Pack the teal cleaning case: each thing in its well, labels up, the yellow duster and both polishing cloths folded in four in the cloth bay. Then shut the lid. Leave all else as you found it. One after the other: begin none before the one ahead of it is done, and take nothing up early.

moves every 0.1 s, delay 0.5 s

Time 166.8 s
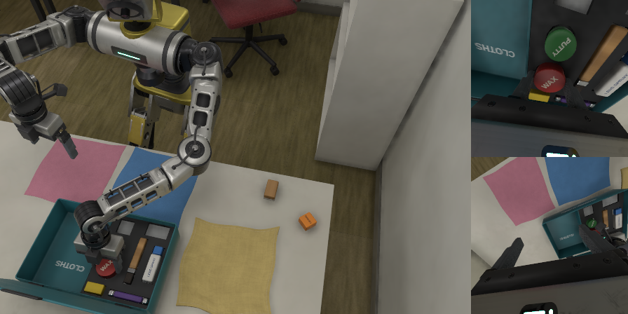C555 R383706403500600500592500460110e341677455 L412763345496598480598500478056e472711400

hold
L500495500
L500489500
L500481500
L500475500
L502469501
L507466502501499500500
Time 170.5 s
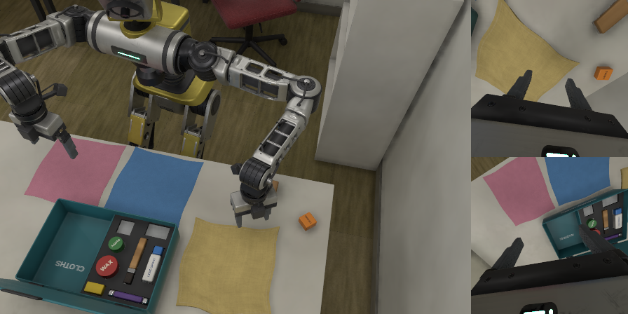C555 R383706403500600500592500460110e340676455 L514751373500600495595502530066e546696441

L539507511502494500500
L538508511502494500500
L536511510501495500500
L531514508501496500500
L522518506501497500500
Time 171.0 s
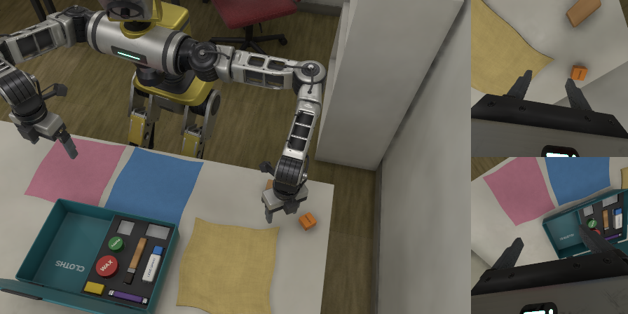C555 R383706403500600500592500460110e341677455 L534755379500600498592501540066e549692451

L512520504
L505517501500499499500
L501512500
L500507500
hold
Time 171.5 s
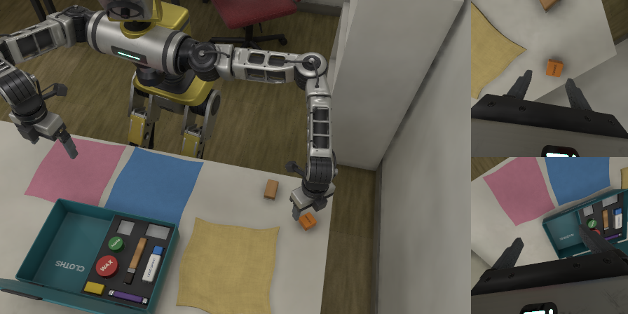C555 R383706403500600500592500460110e341677455 L551762384500600500588500548066e550691454

hold
hold
L500504500500500500495
L500508500
L499512500500500501495
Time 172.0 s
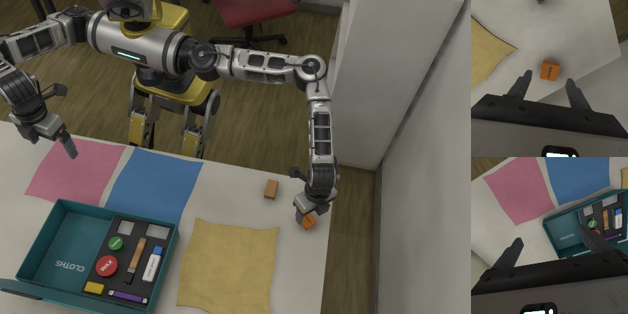C555 R383706403500600500592500460110e341677455 L553767385501600500587499549066e550691453

L499514500
L500515500
L500514500
L500512500
L500509500
L500505500500500500497
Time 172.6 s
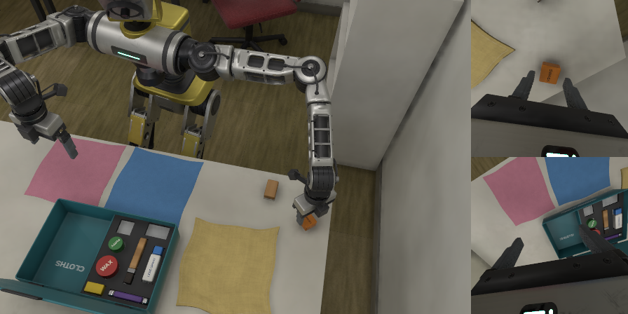C555 R383706403500600500592500460110e341677455 L552772384500600500587500549056e550692452

hold
hold
hold
hold
L500499500500500500495
